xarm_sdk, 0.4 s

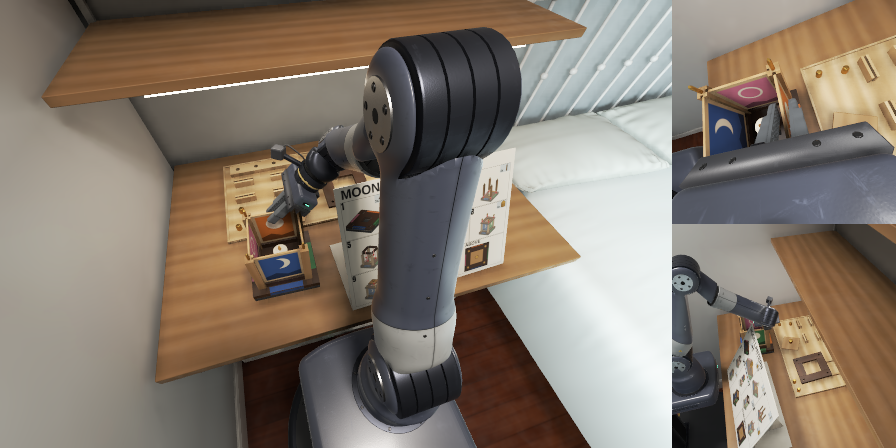R 447 160 148, 3 71 -71, 100 -4 0, 16. Base. Camera 12 133 655, 58 -17 -80, -28 -96 0
arm.set_servo_cartesian([446.7, 160.0, 148.1, -179.7, -45.0, 87.4])
arm.set_gripper_position(125)
base.move(0.0, 0.0, 0.0)

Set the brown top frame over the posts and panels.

arm.set_servo_cartesian([446.1, 146.4, 167.3, -179.7, -45.1, 87.2])
base.move(0.0, -0.1, 0.0)
